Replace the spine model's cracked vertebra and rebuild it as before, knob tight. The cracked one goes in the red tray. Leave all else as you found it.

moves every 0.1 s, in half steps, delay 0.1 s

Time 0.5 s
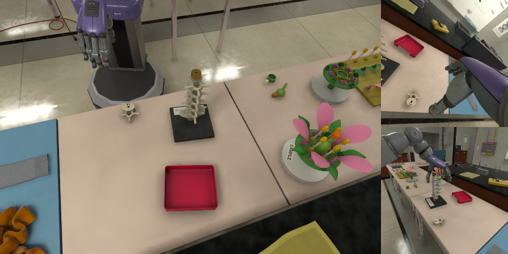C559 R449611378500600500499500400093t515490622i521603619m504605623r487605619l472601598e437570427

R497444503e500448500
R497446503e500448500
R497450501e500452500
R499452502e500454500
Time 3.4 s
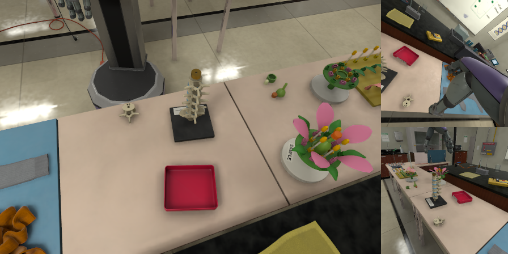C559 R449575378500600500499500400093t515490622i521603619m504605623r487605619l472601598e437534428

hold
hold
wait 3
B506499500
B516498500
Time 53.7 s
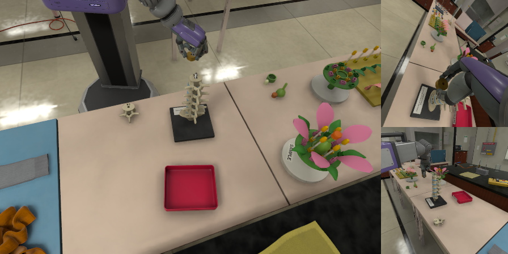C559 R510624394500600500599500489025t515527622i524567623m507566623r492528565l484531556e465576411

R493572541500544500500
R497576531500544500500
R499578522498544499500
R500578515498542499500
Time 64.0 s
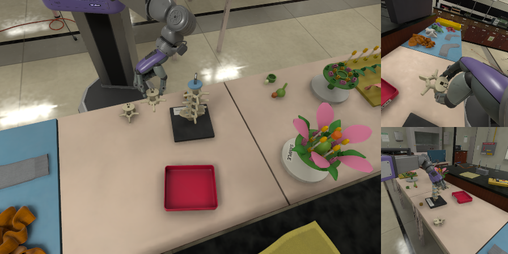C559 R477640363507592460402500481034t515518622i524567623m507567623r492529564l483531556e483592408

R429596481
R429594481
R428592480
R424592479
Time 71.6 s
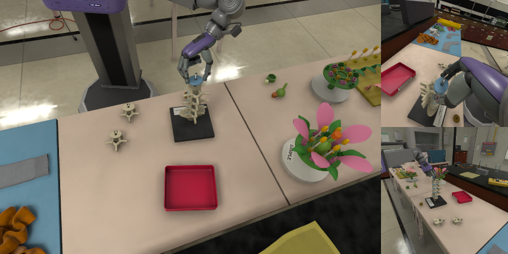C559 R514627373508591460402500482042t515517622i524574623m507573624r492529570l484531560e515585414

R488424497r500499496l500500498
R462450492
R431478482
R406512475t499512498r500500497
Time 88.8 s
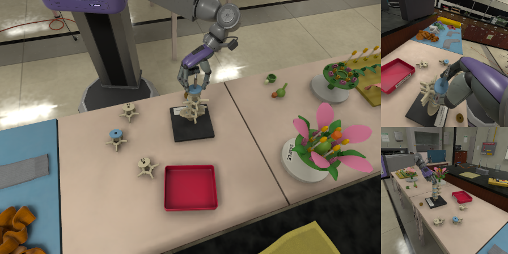C559 R514638372507591460402500482042t515516622i524572623m506573623r492530572l483530563e515594414

R497400501
R498406499r500499496
R496422498r500499496l500500498
R486446483
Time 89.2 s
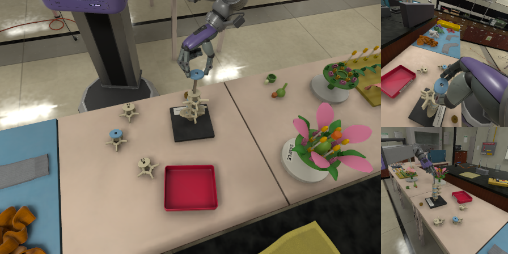C559 R514620372507591460402500482041t516516622i524572623m506572623r492529568l484530559e515579414

R469472462t499508499i499493499m500493498r500500496l500501499
R451502438500496500500t499506499i499495499m500495499l500501499
R436528423500490500500
R430550418500486500500l501500501
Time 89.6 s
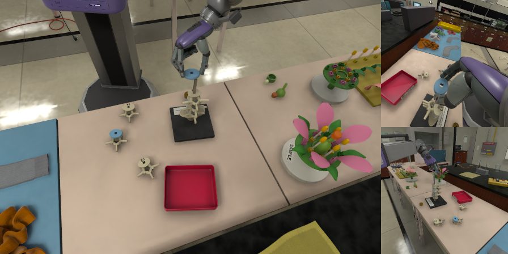C559 R508617364508591460402500481042t515515622i524572623m506572623r492528565l483531557e511573409

R428566421498484499500t500508498i499495499m500494498r500501498l501500501
R433578430498482499500t500510498i499494499
R436588438498482499500t500511498i499493499m500493498
R440594444500482500500
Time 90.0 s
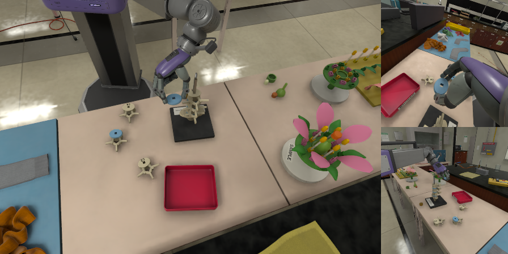C559 R495630350512591461405500470042t515515622i524572623m506572623r492529564l483531557e497583398

R442598448500482500500
R444602448500480500500
R448602450498480499500
R448604450498482499500
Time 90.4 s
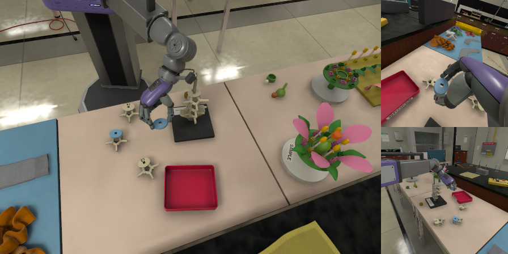C559 R485648339517592463409500459042t515515622i524572623m506572623r492529564l483531557e485599391

R448604450498482499500
R451602449500484500500
R453600448500486500500
R460588451500490500500
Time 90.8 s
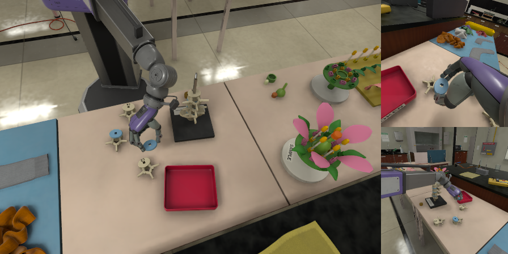C559 R475670328521591465415500448042t515515622i524572623m506572623r492529564l483531557e471620383

R471572463
R482552477
R491538491
R496522500
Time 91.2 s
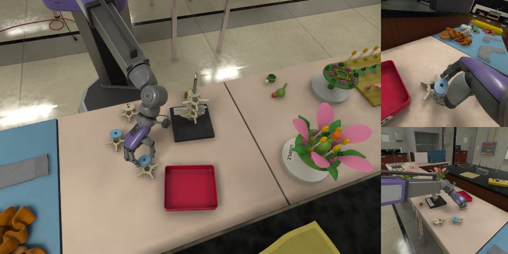C559 R471681323522591466416500446042t515515622i524572623m506572623r492529564l483531557e468629378

R499510502
hold
hold
R497498501
hold
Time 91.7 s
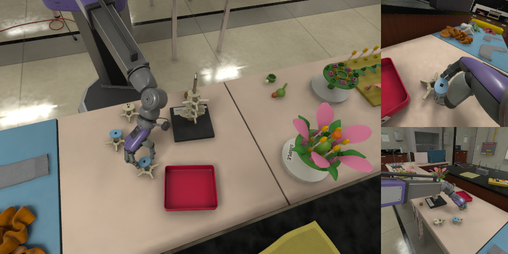C559 R471684323522591466416500446042t515515622i524572623m506572623r492529564l483531557e468632377

hold
Rt500505499i500497500m500497499r500500499
Rt499500500i499500500m500501500r500500499l500500499
Rt500499500i500501500r499500500l499500500
R499498502t500499500r499500500l500500501
Rt500499500i500501500m500501500r500501500l500500501
Rt500498500i500501500r501500500l501500500
Rt500495500i500505500m500506500l501500501
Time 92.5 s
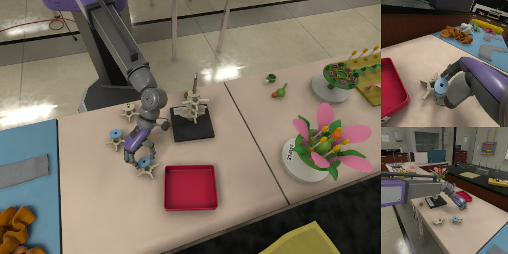C559 R471684323522591466416500446045t515514622i524574623m506574623r492529565l483531557e468632378

Rt500493500i500510500m500511500r499500503l500500506
Ri500511500m500511500r499499506l500499507
Rt500498500r499501510l499501507
Rt500501500l500501504
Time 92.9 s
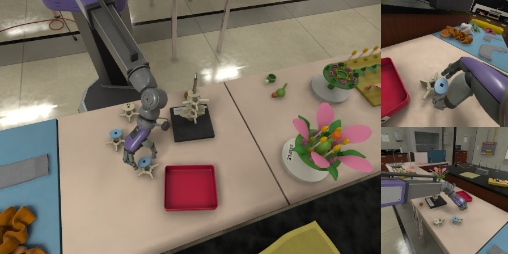C559 R471684323522591466416500446063t515507622i524584623m506584623r492529570l482530562e468632378

Rt500502500r499502505l500501503
R499490502t500502500r499502504l500501506
R498476504
R503456517
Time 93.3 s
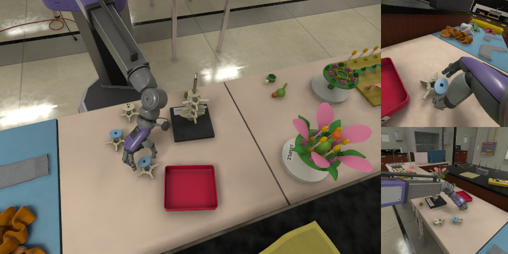C559 R471683323522591466416500446063t515508622i524586623m506586623r491531576l482531566e468631378

R509438539l500501502
R517426565500504500500
R523418581500510500500
R527418591500514500500
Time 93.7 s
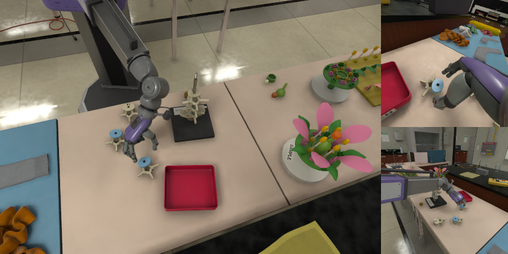C559 R473673329522591465415500447062t515509622i524586623m506586623r491532579l482532570e469623383

R528420594500516500500
R530422595500516500500
R534422594501518498500
R539424592501518498500
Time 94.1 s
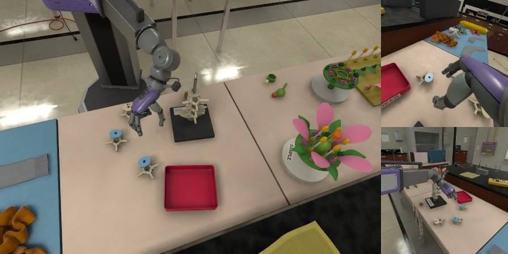C559 R478658346518591463411500455062t515509622i524586623m506586623r491532579l482532570e475610398

R547428591500518500500
R556434594502518501500
R567442590502518501500
R577456583501518498500
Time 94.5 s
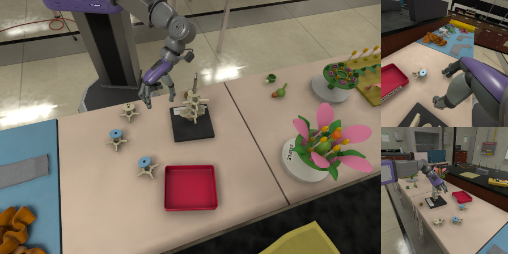C559 R487645363514591461406500466062t515509622i524586623m506586623r491532579l482532570e485598412

R589472575500516500500
R591492556500516500500
R587514531502514501500
R572530502503512499500
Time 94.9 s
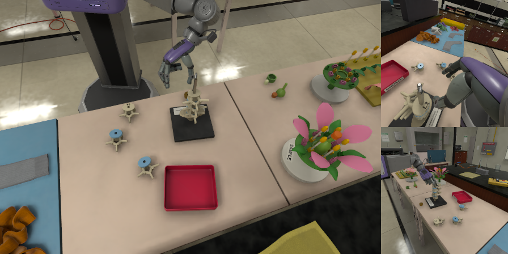C559 R502639378510591460403500476062t515509622i524586623m506586623r491532579l482532570e502593421

R551538479
R528536467501504498500
R512528468
R504518477
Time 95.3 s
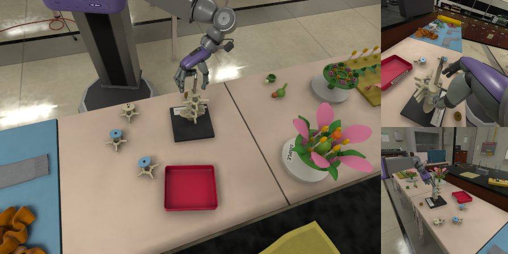C559 R513645375508591460402500482062t515509622i524586623m506586623r491532579l482532570e514599417

hold
hold
hold
Rt500502500i500499500m500498500
Rt500505500i500495500m500495500
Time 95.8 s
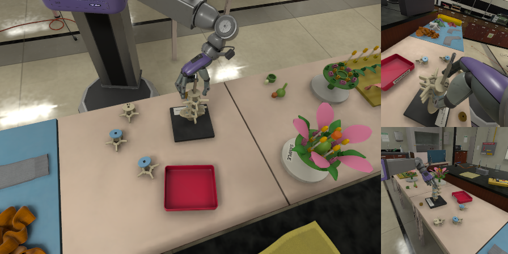C559 R514648373508591460402500482062t515509622i524586623m506586623r491532579l482532570e515601414

Rt500509500i500492500m500491500
Rt500511500i500490500m500490500
Ri500489500m500489500
Rt500503500i500489500m500489500
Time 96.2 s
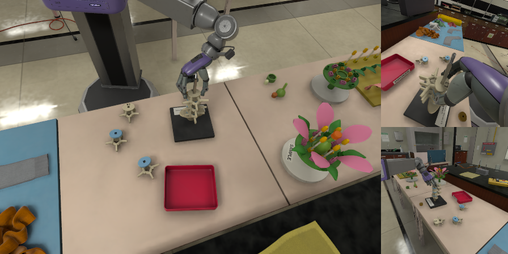C559 R514648373508591460402501482044t515517622i524577623m506576623r491532579l482532570e515601414

R498498499t500497500i500501500m500500499
Rt501505498i499499499m500500498r501499496l501499498
Rt501514497i499497499m500497498l501499496
Rt501514497i499494499m500494498r500499496l502499496
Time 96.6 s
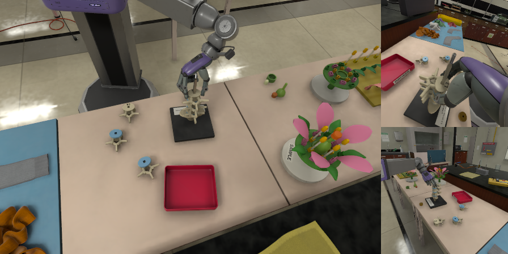C559 R514648372508591460402501482041t515518622i523574623m506573622r491531577l482532569e515601414

R497494501t501516497i499489499m500488498r500499496l502499496
R497482501i499488499r500499496l501500496
R497464501t501516496r500499496l501499496
R497438501t501518495r500499496l501499496
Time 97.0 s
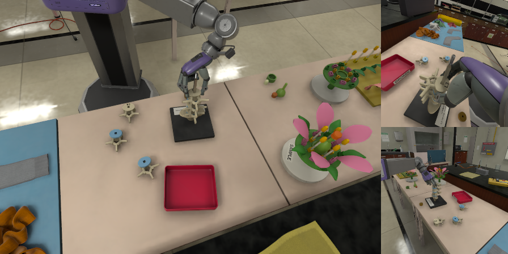C559 R514646373508591460402500482038t515518622i523572623m506571623r492530573l484531563e515600414

R497414501r500499496l501500496
R497400501
R497396501t502518496i499491498r500499496
R498398499r500499496l500500498
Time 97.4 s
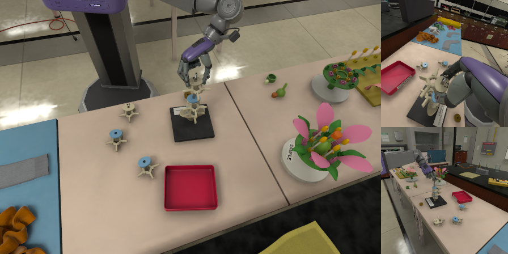C559 R514631373508591460402501482038t515518622i523571623m506571623r492529569l484531559e515588414

R499404502
R506426511r500500496
R514450526
R532482552
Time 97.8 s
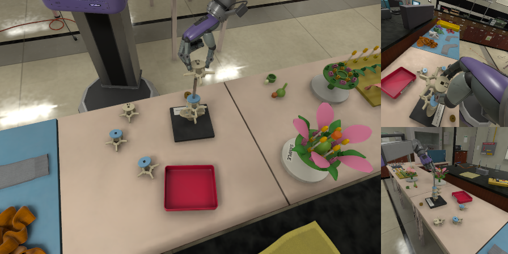C559 R514615374508592460402501482038t515518622i523571623m506571623r492528566l484531556e515573414

R545508575
R553540587
R551566587
R543590574
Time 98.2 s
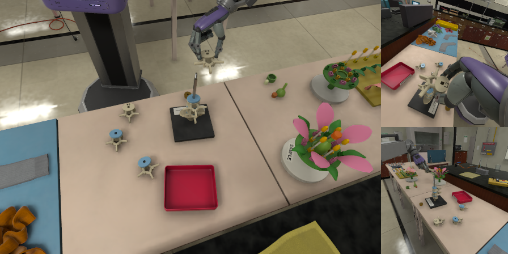C559 R523618387508591460402500482038t515518622i523571623m506571623r492528565l484531556e522573425

R536602562
R530612551
R524616544
R521618540
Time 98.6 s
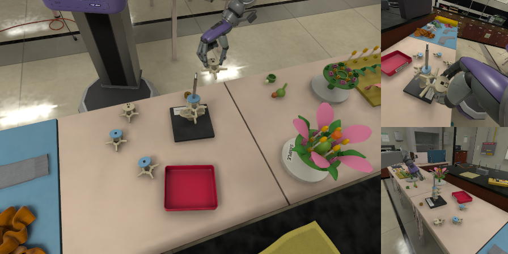C559 R530638399507591460402500482038t515518622i523571623m506571623r492528565l484531556e529590436

R518620537
R517620534
R516622532
R513622525
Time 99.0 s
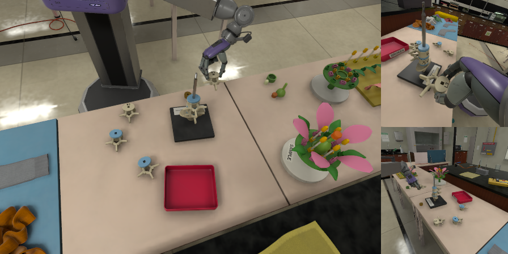C559 R534661406507591460402500482038t515518622i523571623m506571623r492528565l484531556e533609442

R511618520
R507598514
R503576508
R498550504t500518496r500500497
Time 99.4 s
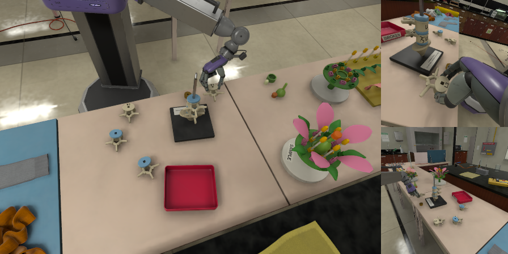C559 R536682409507591460402500482038t515518622i523571623m506571623r492528565l484531556e536629445

R500534500
R498516499
R498506499500498500500
hold
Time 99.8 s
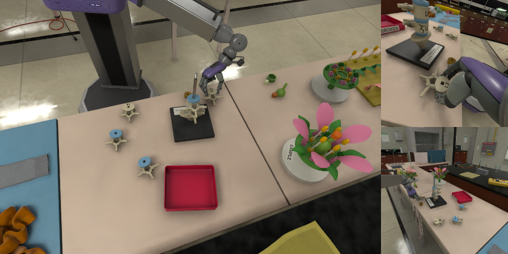C559 R536688409508591460402500482038t515518622i523571623m506571623r492528564l484531556e536636445

hold
hold
Rt500509499i500496500m500495499r500500499
Rt501500500i500501500m500499500r500500501l501500500
Rt500499500m500501500r499500500l500500499
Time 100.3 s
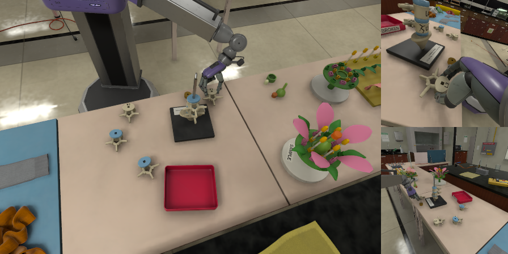C559 R536688409508591460402500481038t515518622i523571623m506571623r492528564l484531556e536636445

Rr500500499l499500500
Rt500500499i500501500m500501500r500500499l500500501
Rt500499500i500501500m500501500l500500501
Rt500496500i500506500m500506500r500500501
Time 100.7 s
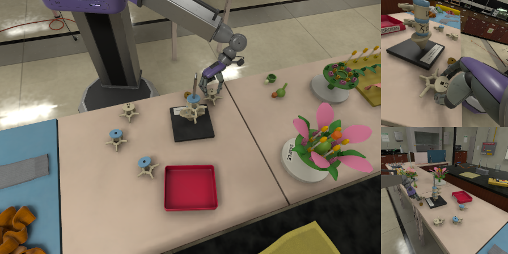C559 R536688409508591460402500481042t515516622i524573623m506572623r492528565l483531556e536636445

Rt500492500i500510500m500511500r500501506l500500506
Rt500491500i500512500m500513500l500499507
Rt500494500i500509500m500510500r500500506l499501508
Rt500498500r499502507l500501505
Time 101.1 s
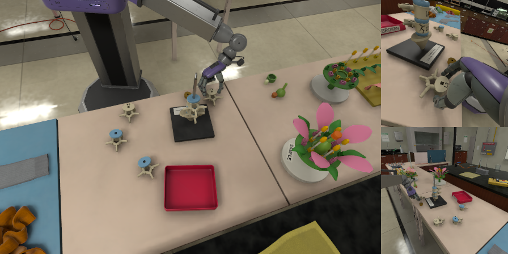C559 R536688409508591460402500481059t515509622i524582623m506582623r492529569l483530560e536636445

Rt500501500i500502500r499502506
R498490499r499502505l500501506
R498478499
R491460491l499501505
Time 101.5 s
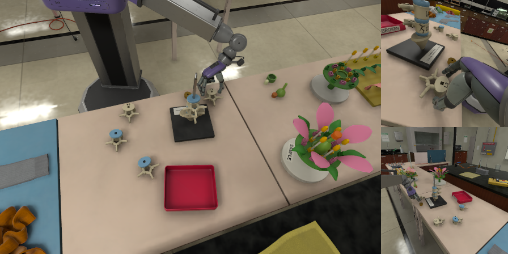C559 R536688409508591460402500481065t515507622i524587623m506587623r491531576l483531566e536636445

R479444479
R461432465
R444426453
R432428447
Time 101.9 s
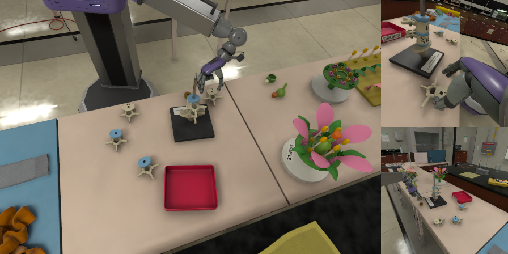C559 R533679406508591460402500481065t515508622i524587623m506587623r491531578l482532570e532627442

R427426443
R429428439500502500500
R435426435
R447428428
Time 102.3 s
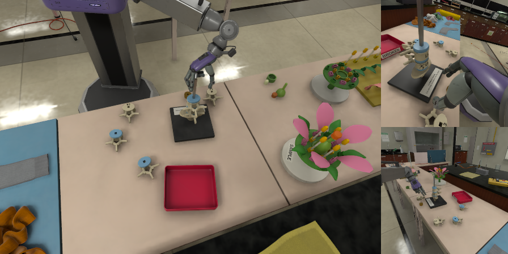C559 R520665395508592461402501481065t515508622i524587623m506587623r491531578l482532570e520615434

R461432421
R479446420497500501500
R496466430
R505488445
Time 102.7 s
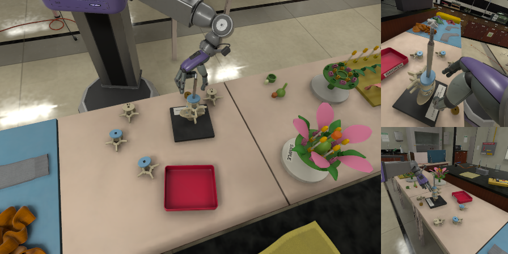C559 R513653381508592461402501482065t515508622i524587623m506587623r491531578l482532570e513605421

R507504461
R502510477
hold
hold
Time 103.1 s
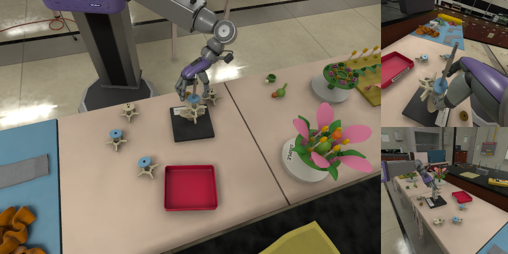C559 R514652373508591460402500482065t515508622i524587623m506587623r491531578l482532570e515605414

hold
Rt500501500i500499500m500498500
Rt500504500i500496500m500495500
Rt500508500i500493500m500492500
Rt500510500i500490500m500490500
